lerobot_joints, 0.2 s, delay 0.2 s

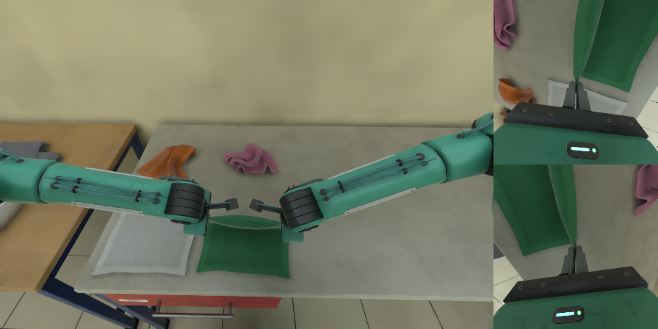R joints 90 33 -117 130 50 -76 21, 453 -115 908, 37 -3 -93, 93 -7 37, 4. L joints 80 39 -106 128 47 -78 2, 471 120 907, 37 -3 -93, -93 8 -37, 4. Torso joints 687. Base. Head 0 46. Camera 136 0 1479, 69 0 -72, 0 -100 0
{"right_j1.pos": 90.0, "right_j2.pos": 32.7, "right_j3.pos": -117.0, "right_j4.pos": 129.8, "right_j5.pos": 50.3, "right_j6.pos": -76.4, "right_j7.pos": 20.9, "right_grip.pos": 3, "left_j1.pos": 79.9, "left_j2.pos": 39.0, "left_j3.pos": -105.5, "left_j4.pos": 128.3, "left_j5.pos": 47.4, "left_j6.pos": -78.4, "left_j7.pos": 2.5, "left_grip.pos": 3, "t1.pos": 687.3, "forward.pos": 0.0, "left.pos": 0.0, "turn_left.pos": 0.0, "pan.pos": -0.1, "tilt.pos": 45.8}

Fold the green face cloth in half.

{"right_j1.pos": 86.7, "right_j2.pos": 29.6, "right_j3.pos": -120.5, "right_j4.pos": 134.8, "right_j5.pos": 38.1, "right_j6.pos": -84.1, "right_j7.pos": 30.6, "right_grip.pos": 1, "left_j1.pos": 75.7, "left_j2.pos": 39.5, "left_j3.pos": -109.0, "left_j4.pos": 134.3, "left_j5.pos": 32.2, "left_j6.pos": -82.3, "left_j7.pos": 10.1, "left_grip.pos": 2, "t1.pos": 687.5, "forward.pos": 0.0, "left.pos": 0.2, "turn_left.pos": 0.0, "pan.pos": -0.1, "tilt.pos": 45.8}
